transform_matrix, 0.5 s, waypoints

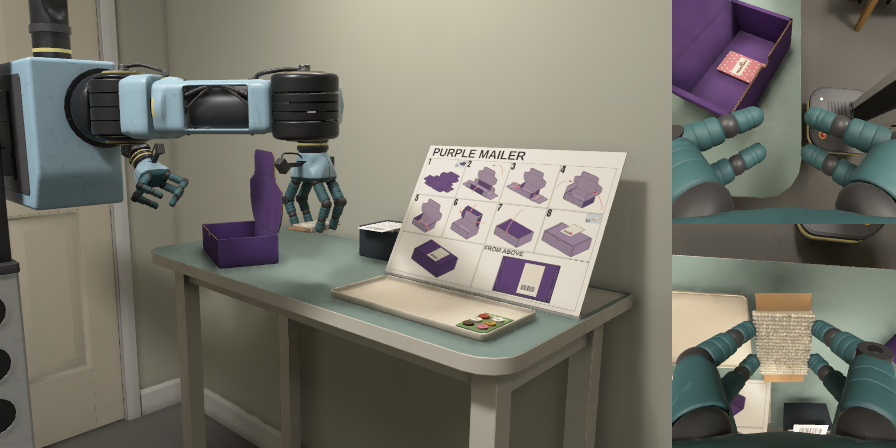R 427 -240 931, 0 -1 -100, -10 100 -1, 46, tips 19 -31 131, 19 31 131, -19 31 131, -19 -32 131. L 372 240 921, 5 -74 -67, -100 -6 0, 30, tips 19 23 109, 19 -23 109, -19 -23 109, -19 23 109. Base. Camera -304 -1105 1126, 66 73 -17, 74 -67 0
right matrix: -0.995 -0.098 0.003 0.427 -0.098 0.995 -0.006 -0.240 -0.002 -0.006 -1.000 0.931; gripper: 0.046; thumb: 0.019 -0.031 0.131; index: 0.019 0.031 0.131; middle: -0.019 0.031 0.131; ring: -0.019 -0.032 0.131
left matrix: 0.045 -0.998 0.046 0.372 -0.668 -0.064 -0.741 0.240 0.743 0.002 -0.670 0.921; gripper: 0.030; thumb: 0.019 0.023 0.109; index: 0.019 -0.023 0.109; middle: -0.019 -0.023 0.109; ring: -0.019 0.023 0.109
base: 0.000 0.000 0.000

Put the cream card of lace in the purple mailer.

right matrix: -0.990 0.138 -0.002 0.398 0.138 0.990 0.003 -0.052 0.002 0.003 -1.000 0.931; gripper: 0.031; thumb: 0.019 -0.020 0.128; index: 0.019 0.011 0.126; middle: -0.019 0.014 0.127; ring: -0.019 -0.014 0.127
left matrix: 0.045 -0.998 0.046 0.372 -0.668 -0.064 -0.741 0.241 0.743 0.002 -0.669 0.921; gripper: 0.029
